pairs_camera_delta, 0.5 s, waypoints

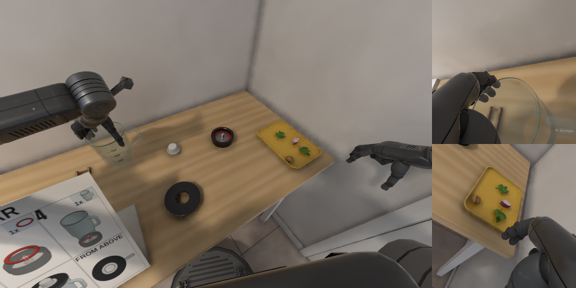R 453 82 485, 0 65 76, -42 -69 59, 88, tips 15 -4 125, 23 99 126, 6 98 125, -10 40 66, -21 39 60. L -350 -20 530, 0 66 75, 90 33 -28, 96, tips 16 8 123, 21 -114 118, 3 -110 125, -12 -106 122, -28 -103 103. Base. Head -10 49. Camera 543, 0 -65 -76

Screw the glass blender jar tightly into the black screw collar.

R: position x=+2 y=+1 z=+0 grip=-1 index index_x=+0 index_y=+0 index_z=+0 middle middle_x=+0 middle_y=+0 middle_z=+0 ring ring_x=+0 ring_y=+0 ring_z=+0 little little_x=+0 little_y=+0 little_z=+0 | L: position x=+108 y=-59 z=-13 rotation rx=+0.0 ry=+8.1 rz=+9.5 grip=-4 thumb thumb_x=-2 thumb_y=-33 thumb_z=+2 index index_x=-1 index_y=+22 index_z=+6 middle middle_x=+2 middle_y=+22 middle_z=+2 ring ring_x=+0 ring_y=+6 ring_z=+1 little little_x=+0 little_y=-1 little_z=+0 | base forward=+0 left=+0 turn_left=+0.0
